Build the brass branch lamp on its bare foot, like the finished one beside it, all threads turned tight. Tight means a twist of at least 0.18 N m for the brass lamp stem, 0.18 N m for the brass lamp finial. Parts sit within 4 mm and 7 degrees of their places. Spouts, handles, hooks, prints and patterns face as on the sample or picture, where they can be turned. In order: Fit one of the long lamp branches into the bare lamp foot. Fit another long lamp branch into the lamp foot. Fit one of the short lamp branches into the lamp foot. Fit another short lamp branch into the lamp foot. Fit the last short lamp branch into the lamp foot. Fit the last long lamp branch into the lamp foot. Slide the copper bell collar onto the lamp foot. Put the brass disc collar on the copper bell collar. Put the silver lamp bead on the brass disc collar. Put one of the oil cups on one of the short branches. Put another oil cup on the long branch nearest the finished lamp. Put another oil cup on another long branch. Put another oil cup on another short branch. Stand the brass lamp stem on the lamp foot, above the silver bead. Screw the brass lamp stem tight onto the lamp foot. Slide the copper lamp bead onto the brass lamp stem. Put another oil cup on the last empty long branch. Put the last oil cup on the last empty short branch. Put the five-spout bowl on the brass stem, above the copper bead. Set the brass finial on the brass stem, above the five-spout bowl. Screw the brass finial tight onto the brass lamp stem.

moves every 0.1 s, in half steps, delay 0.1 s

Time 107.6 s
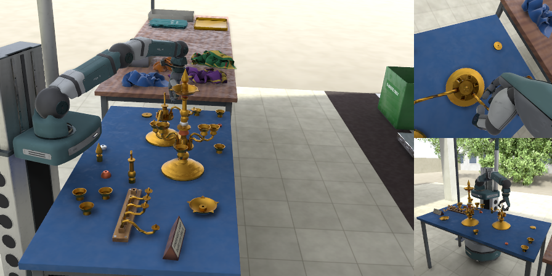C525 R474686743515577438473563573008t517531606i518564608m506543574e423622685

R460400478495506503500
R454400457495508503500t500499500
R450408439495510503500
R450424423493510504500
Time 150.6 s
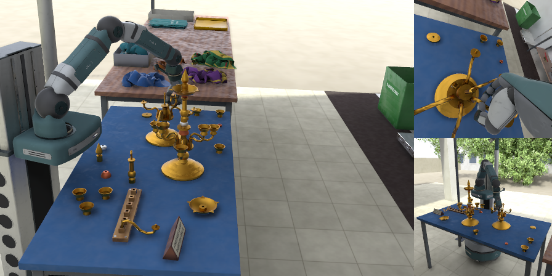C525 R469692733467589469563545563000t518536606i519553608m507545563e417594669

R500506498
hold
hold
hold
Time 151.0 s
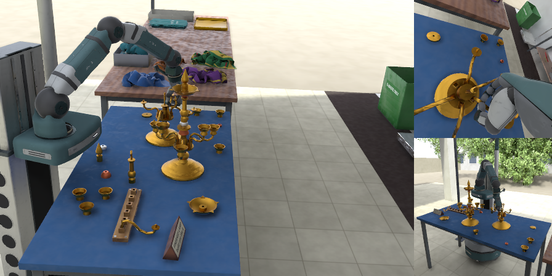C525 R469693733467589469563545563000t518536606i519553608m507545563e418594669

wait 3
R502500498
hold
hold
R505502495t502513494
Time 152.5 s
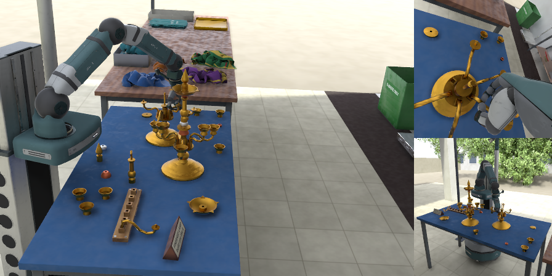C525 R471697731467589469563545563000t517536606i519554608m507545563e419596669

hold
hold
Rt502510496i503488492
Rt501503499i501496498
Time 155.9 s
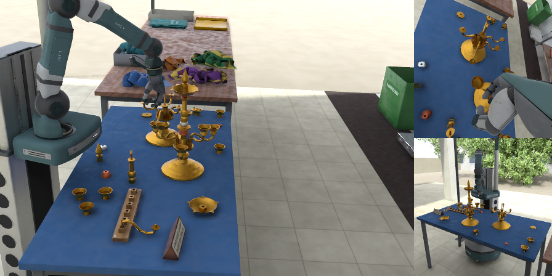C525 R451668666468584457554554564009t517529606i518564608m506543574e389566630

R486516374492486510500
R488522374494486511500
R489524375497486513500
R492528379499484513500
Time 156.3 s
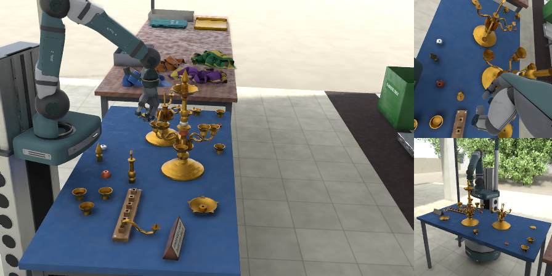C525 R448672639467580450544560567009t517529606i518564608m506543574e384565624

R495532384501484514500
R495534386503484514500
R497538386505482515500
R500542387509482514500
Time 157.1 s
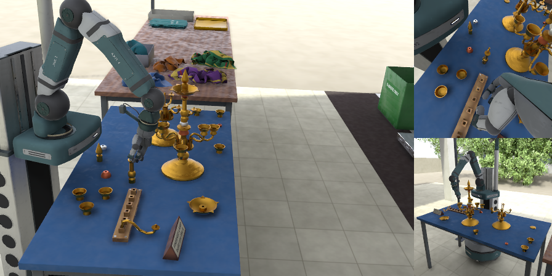C525 R446689586464578449512558580009t517529606i518564608m506543574e403570612

R509560393518482508500
R510560397520482506500
R510558406517484504500
R509556428515488503500
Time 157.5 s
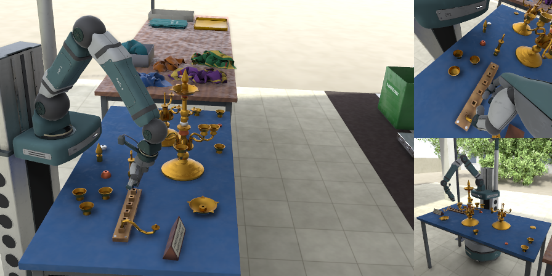C525 R447702562466583457498546589009t517529606i518564608m506543574e416580595

R506554454511492502500
R506546480
R503532497
R502516502
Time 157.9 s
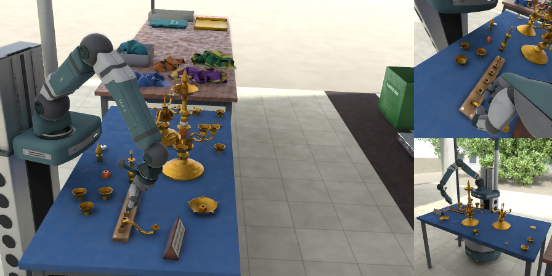C525 R448712553466585461493540592009t517529606i518564608m506543574e423591584

hold
hold
hold
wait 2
R500510500
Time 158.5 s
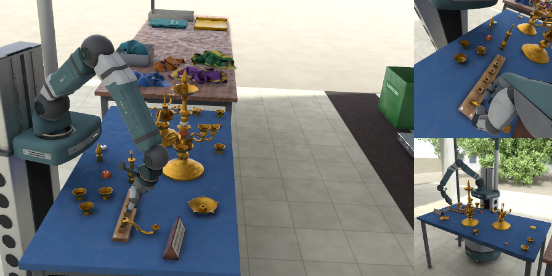C525 R448713554467585460494540591009t517529606i518564608m506543574e424592583

R500520500
R502528500
R502532500
R500530500
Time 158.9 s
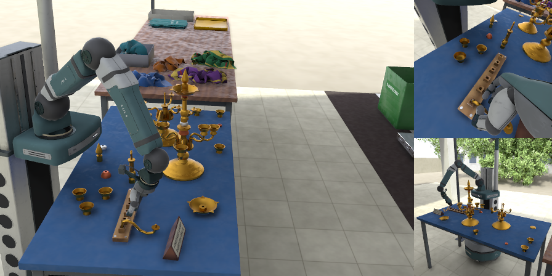C525 R448717554466585460494540591009t517529606i518564608m506543574e426594582

R500524498
R500516498
R500512498
hold
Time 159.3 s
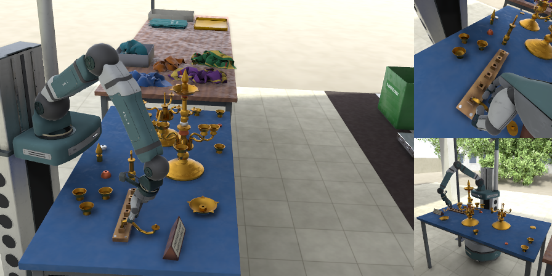C525 R448723553466585460494540591009t517529606i518564608m506543574e428597580

hold
Rt500505500i500495500
hold
hold
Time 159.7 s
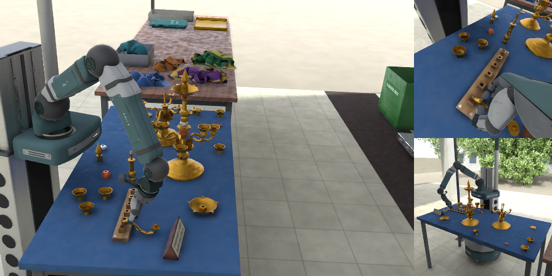C525 R448723553467585460494540591008t517530606i518563608m506543574e428598580

Ri501495500
Rt500501500i501495500
Rt500501500i501495500
Rt500502500i500495500
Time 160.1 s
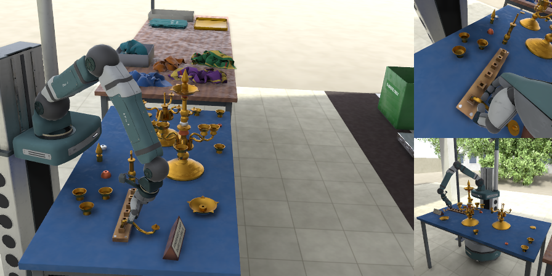C525 R448723553467585460494540591001t517535606i519557608m506543574e428598580

Rt500499500i500499500
Rt501505497i501495496m500500498
Rt501511494i502490493m500500497
Rt502515491i503487490m500500497
R500496500i503487491m500500497
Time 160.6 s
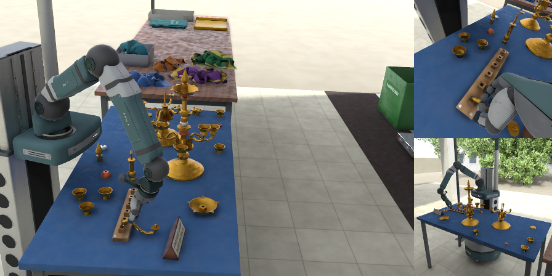C525 R448723553467585460494540591000t517536606i519555608m506543573e428598580

R500490500t502515492i503485491m500500497
R500486500m500500497
R500482500i503485490m500500497
R500474500m500500497
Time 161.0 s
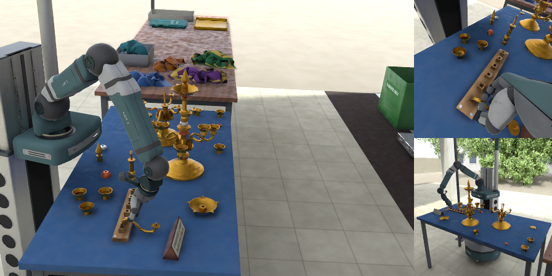C525 R448722553467585460494540591000t517537605i519554608m506543569e427597581

R500466500
R500466500m500500497
R500474500
R500486500
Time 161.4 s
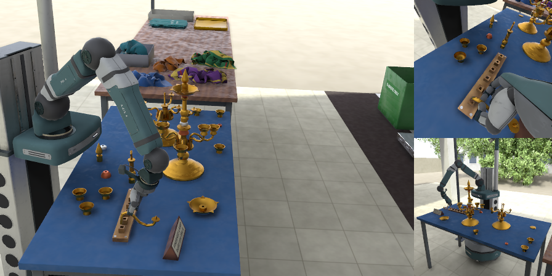C525 R448715553467585460494540591000t517537605i519554608m506543566e425593583

Rm500501498
hold
hold
R497494507500496498500
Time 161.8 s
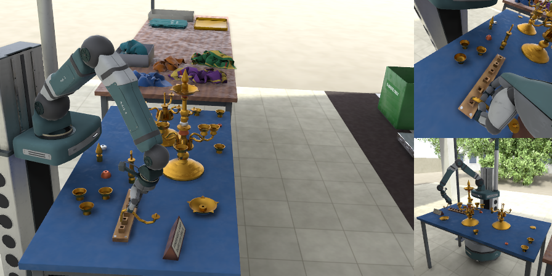C525 R448714553466585460494540591000t517537605i519554608m506544563e424592583

R496486517502490498500
R493474534503482497500
R490464549505474495500
R486454567507464494500
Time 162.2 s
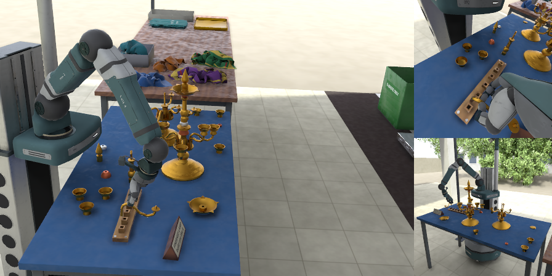C525 R447710559473587459485539591000t517537605i519554608m506544563e423588587

R483444582508454492500
R480438595508448492500
R479434601509446494500
R480436603509444496500
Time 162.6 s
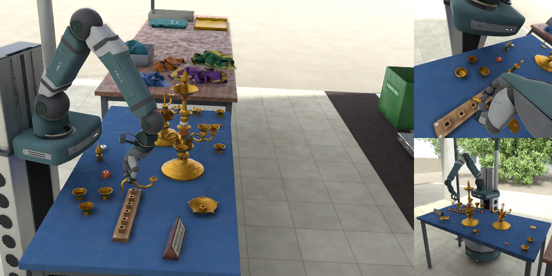C525 R445697579493590457456536582000t517537605i519554608m506544563e413576602

R482438602507444496500t503513493i503485488m500501500
R482440604507444496500
R484444602505444497500
R487450599506446499500
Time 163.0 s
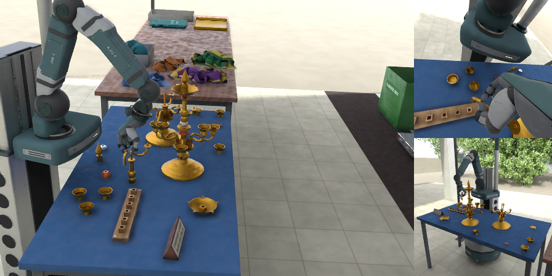C525 R442684603514592463426535558000t517537605i519554608m506545563e396567617

R488454595504448499500
R492458594504450499500
R494462592502454500500
R496466593502454498500
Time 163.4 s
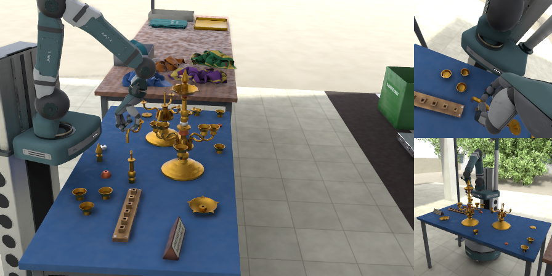C525 R440674627528592472410535526000t517537605i519554608m506545563e383565623

R501468596503454497500
R502468600504456499500
R505472605502456500500
R508476611504456499500
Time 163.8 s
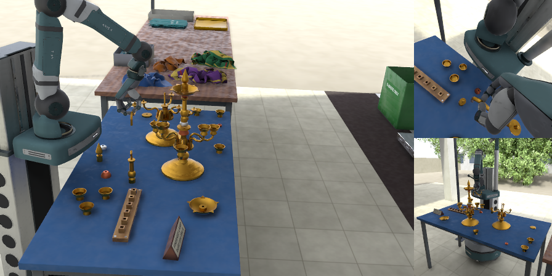C525 R439667651537592484407536494000t517537605i519554608m506545563e380565624

R509480615504458499500
R511484616504462501500
R515490615504464501500
R518496617504466501500
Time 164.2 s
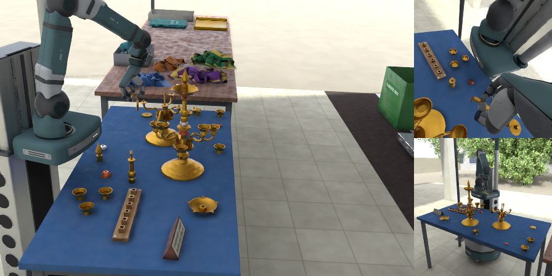C525 R440663678539592498413537467000t517537605i519554608m506545563e386566633

R518498619504470501500
R521504620504472501500
R521510620504476501500
R523518622504478499500
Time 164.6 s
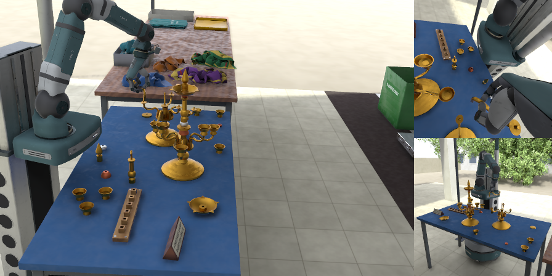C525 R443663705537592508422536449000t517537605i519554608m506545563e394571649

R525524622504480499500
R526532617504484499500
R529542612504488499500
R531556604502490500500
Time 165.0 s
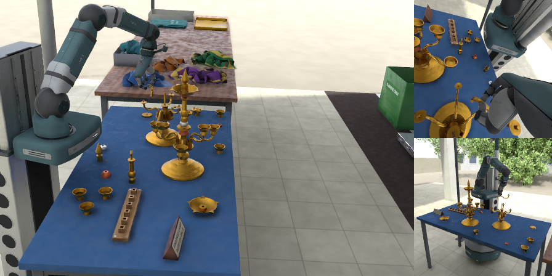C525 R447669731535592515429537440000t517537605i519554608m506545563e402584668

R531568592502494500500
R524574564t503513494
R516570535
R509552514
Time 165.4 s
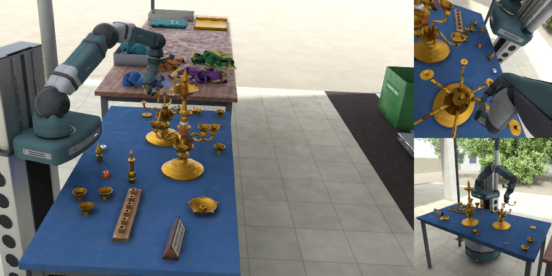C525 R453684748534593516431536437000t517537605i519554608m506545563e409603684

R505534505502498500500
hold
R502504498
hold
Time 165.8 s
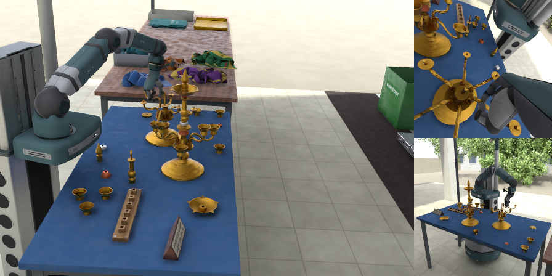C525 R453690749534592517432537437000t517537605i519554608m506545563e410608686

hold
R503504497500498500500
R507510496500496502500
R505512497
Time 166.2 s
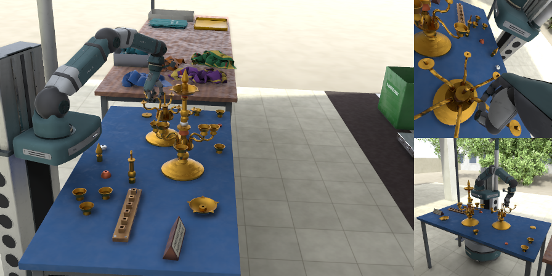C525 R454691749534592518432537436000t517537605i519554608m506545563e411608686

R502512498
R500508500
R502506500
hold
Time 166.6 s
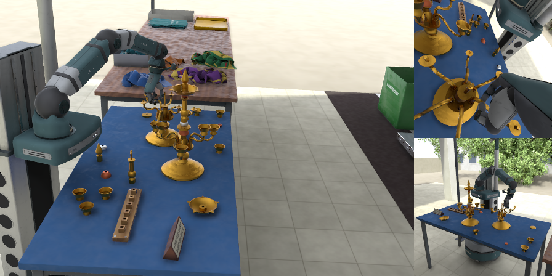C525 R454693749533593518433537436000t517537605i519554608m506545563e411609687

hold
hold
R496502501
R495506503
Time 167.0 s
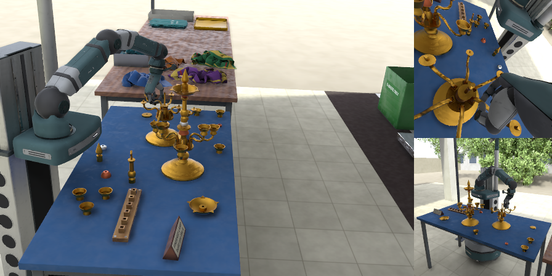C525 R454694749533593518433537436000t517537605i519554608m506545563e411610687

R495508505498498500500
R495510505497498503500
R497512505
R498514502498500500500t503512495i504484487
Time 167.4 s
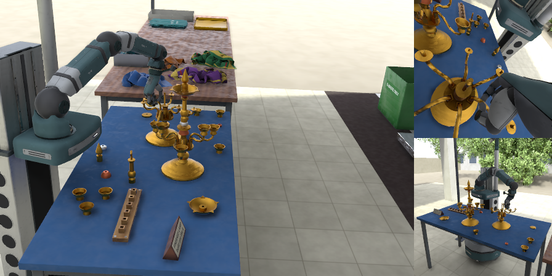C525 R453696750532593516433535435000t517537605i519554608m506545563e411612688

R502512500
R502510498
hold
R502500498
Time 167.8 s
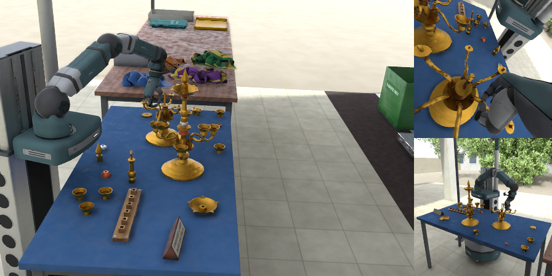C525 R453699750532593516433534435000t516537605i519554608m506545563e412614689

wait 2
Rt503511496i503486490
Rt502505498i502493495
Rt500499500i500501500
Rt500497500i499503500
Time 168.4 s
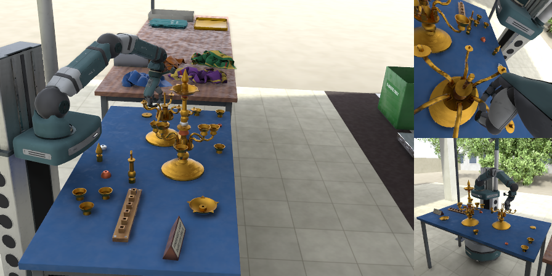C525 R453699750532593516433534435000t516537605i519554608m506545563e412614689

Rt500495500i499504500
R502500498498500500500t500494499i498509499m500499504
R502500500t501494501m500499506
R500500500500500500500t501498501i499505499m500500506
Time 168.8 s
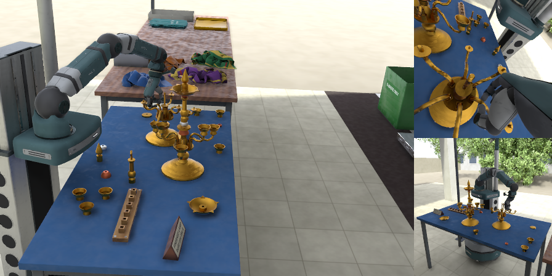C525 R453698750532593516433534434005t516532605i518559608m506545564e412614689

R500500500i500501500m500500506
Rm500499505
Rm500500502
Rm500500502
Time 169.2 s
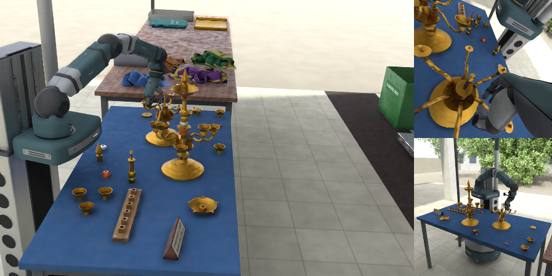C525 R453699750532593516433534434010t517530606i518564608m506544572e412614689

Rm500500502
hold
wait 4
R498490500
R498478500
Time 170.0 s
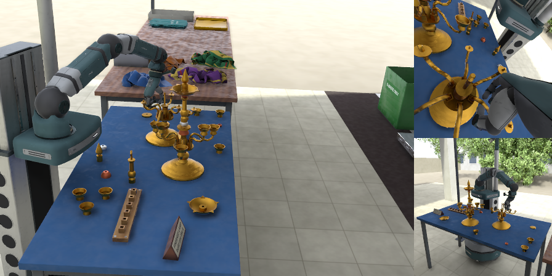C525 R453698750532593515433534434009t517530606i518564608m506544574e412614689

R500466500
R499456496
R490442482
R478432466
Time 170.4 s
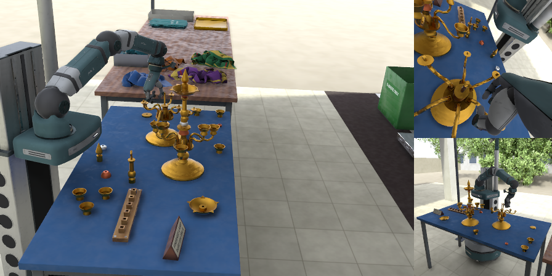C525 R453690750532593516433534434009t517530606i518564608m506544574e411611688

R472436455
R474450455
R480468465
R487482478
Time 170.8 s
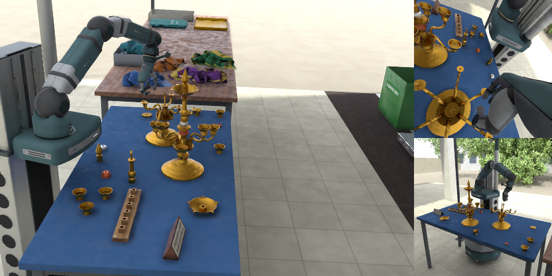C525 R447678741532593516433535434009t517530606i518564608m506544574e406596680

R494492489
hold
hold
hold
B499500499
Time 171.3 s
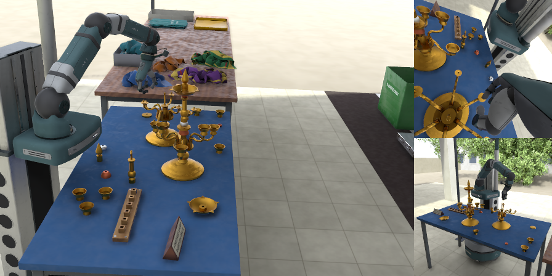C525 R446676739532593516433534434009t517530606i518564608m506544574e405593677

B495500494
B489500486
B484500478
R500500498 B479501471
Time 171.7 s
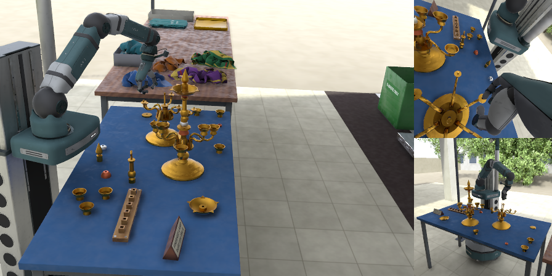C525 R446676737532593515431534436009t517530606i518564608m506544574e403593677

B473501464
B468501459
B464502453
R500500500 B460502446
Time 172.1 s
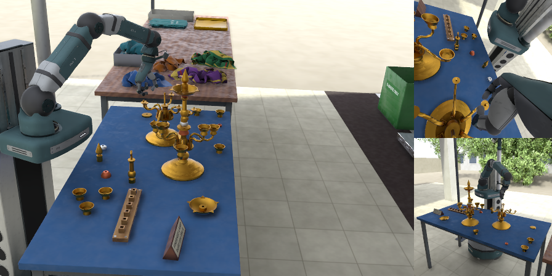C525 R446676731534593511424534444009t517530606i518564608m506544574e398593676

B455502442
B452503437
R498498500 B448503431
B446504429
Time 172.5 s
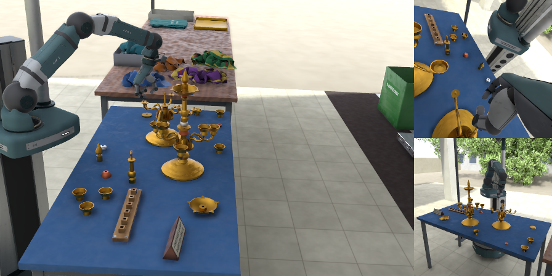C525 R446676721535593504415534460009t517530606i518564608m506544574e389593676

R500500500 B443504426
B441504424
B439505421
B438505418
